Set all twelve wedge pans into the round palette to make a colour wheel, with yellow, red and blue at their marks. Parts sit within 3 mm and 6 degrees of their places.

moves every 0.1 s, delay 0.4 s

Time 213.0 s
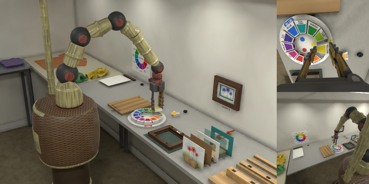C522 R531736760500600501583500555047e468586732

R500508499
R500508499
R500508499500500500510
R499505499500500500505
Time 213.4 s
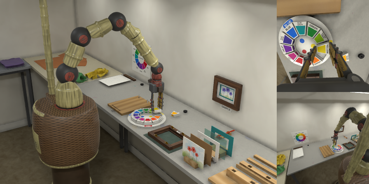C522 R530739761500600500584500555047e469588733

R499503499500500500509
hold
hold
hold
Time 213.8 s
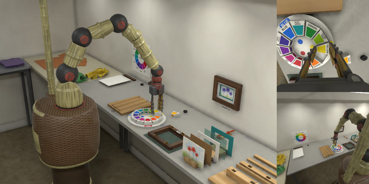C522 R530743761499600500584500555047e471591734

hold
hold
hold
hold
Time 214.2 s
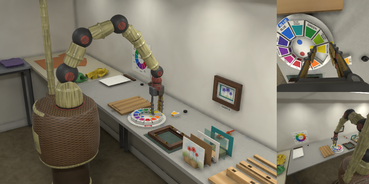C522 R530743761500600500584500555047e471591734

hold
hold
R500493499
R502486499
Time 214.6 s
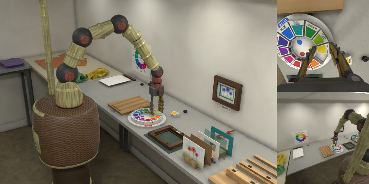C522 R530744761500600500584500555056e471591734

R510476499500498499500
R519470498500496500500
R535471498500493500500
R548478497500490500500
R551494496500489500500
R547506497500490500500
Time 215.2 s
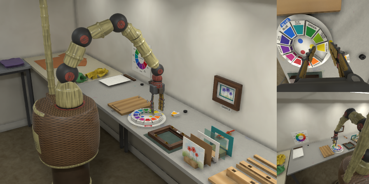C522 R533737761500600500583500556056e470587732

R535514497500492500500
R524514498500493499500
R511511498
R505506499500498498500
